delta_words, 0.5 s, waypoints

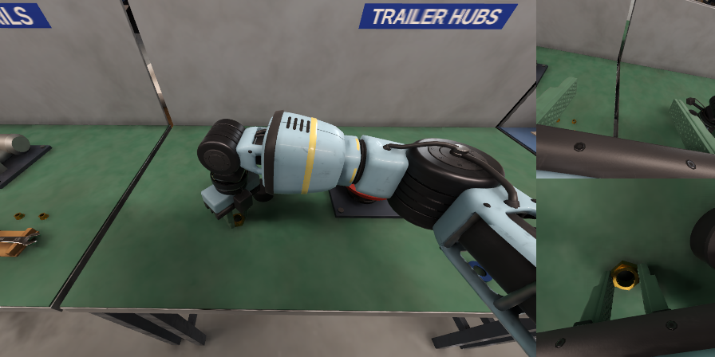R -73 413 278, -1 100 1, 71 0 70, 29. L -441 39 132, 11 38 92, 99 -2 -11, 110. Base. Camera 428, 0 71 70, 100 0 0

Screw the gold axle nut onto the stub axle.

R right 1 up 13 tipaway 0 close 29 L right 0 B500500500
